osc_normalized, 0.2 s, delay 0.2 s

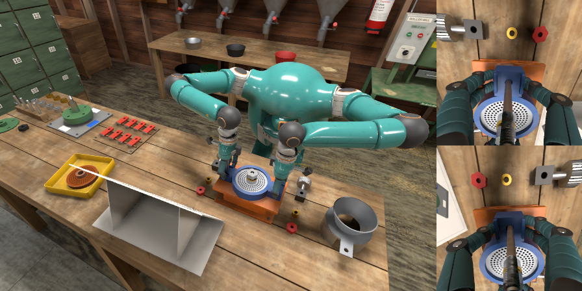R 497 -96 105, -1 -1 -100, -100 0 1, 42, tips 0 -29 145, 12 30 146, -12 30 146. L 496 94 104, 0 0 -100, 100 0 0, 42, tips 0 29 145, 12 -30 146, -12 -30 146. Base. Camera 1025 134 726, -68 -34 -66, -44 90 -1

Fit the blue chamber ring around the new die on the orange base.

[0.000, 0.000, -0.003, 0.000, 0.000, 0.000, 0.54, 0.000, -0.138, 0.047, 0.000, 0.119, 0.034, 0.000, 0.119, 0.034, -0.002, 0.001, -0.003, 0.000, 0.001, -0.008, 0.38, 0.000, 0.144, 0.047, 0.000, -0.119, 0.034, 0.000, -0.119, 0.034, 0.000, 0.000, 0.000]
